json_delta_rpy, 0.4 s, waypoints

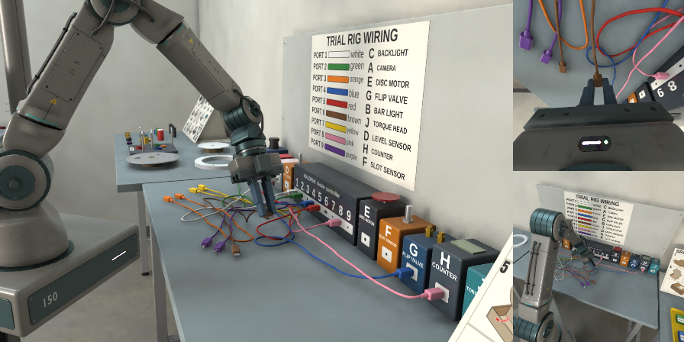R 480 243 926, 38 -32 -87, 65 76 0, 15. Base. Camera 768 -618 1237, -33 91 -24, 94 34 0

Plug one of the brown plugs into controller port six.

{"arm": {"position": {"x": 19.8, "y": 41.9, "z": 0.0}, "rotation": {"roll": 0.3, "pitch": -0.4, "yaw": 30.7}, "grip": 0.00}}
